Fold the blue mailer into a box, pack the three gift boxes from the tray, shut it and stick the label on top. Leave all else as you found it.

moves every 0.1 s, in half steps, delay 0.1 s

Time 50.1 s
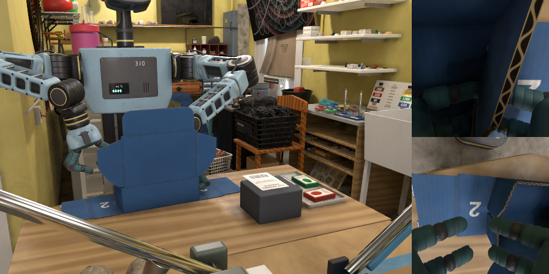C514 R425580473527596509583472549025t519477610i519519609m481519609r481481609e341509494 L486605492500600500592500538000t519507605i519494605m481494605r481506605e530519545

R424536483534474474500m500506502
R430558481524480480500t500498501
R438576481514488489500
R448582483r500499500
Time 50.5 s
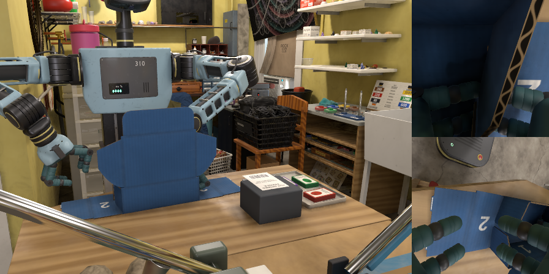C514 R412585472538586533568450553036t519474611i519526611m481526611r481474611e334516498 L486605492500600500592500538000t519507605i519494605m481494605r481506605e530519545

R466560489
R482534492
hold
hold
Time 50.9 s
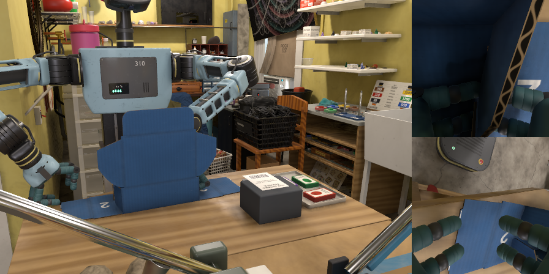C514 R406595469540584536565446553037t519473611i519527611m481526611r481473611e333520499 L486605492500600500592500538000t519507605i519494605m481494605r481506605e530519545

hold
R502500501
R505510502
R511528505502500501500
R519536506
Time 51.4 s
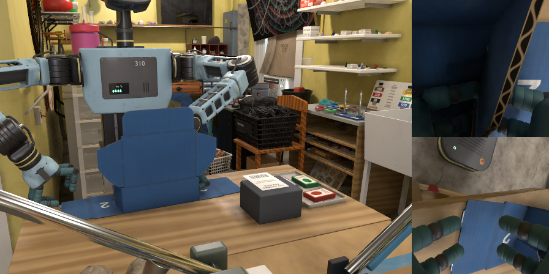C514 R405596469539585536565447554037t519473611i519527611m481526611r481473611e333520499 L486605492500600500592500538000t519507605i519494605m481494605r481506605e530519545

R524526509
R524512511495500498500
R516502509484500491500
R508498506473500481500
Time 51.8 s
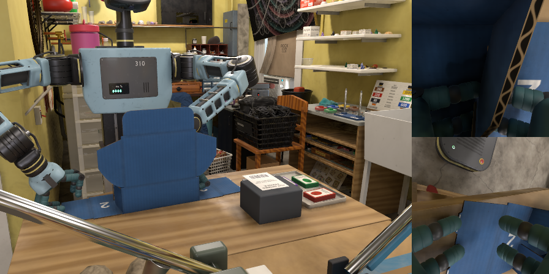C514 R408600471539585536566447554038t519473611i519527611m481526611r481474610e336522497 L486605492500600500592500538000t519507605i519494605m481494605r481506605e530519545

R508496506463498474500
R510494507454502470500
R514492504451510467500
R519492502457526469500
